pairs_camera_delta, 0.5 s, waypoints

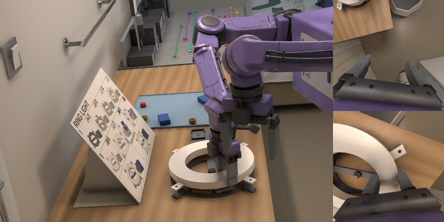R 169 182 1545, 12 91 41, 39 34 -86, 48. L 180 80 1195, 11 90 41, 87 11 -48, 94. Base. Camera 868, -12 -90 -41

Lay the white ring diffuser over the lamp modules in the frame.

R: position x=+1 y=+12 z=+5 rotation rx=+0.3 ry=-0.1 rz=+0.1 grip=-6 | L: position x=+0 y=+0 z=+0 | base forward=+0 left=+0 turn_left=+0.0
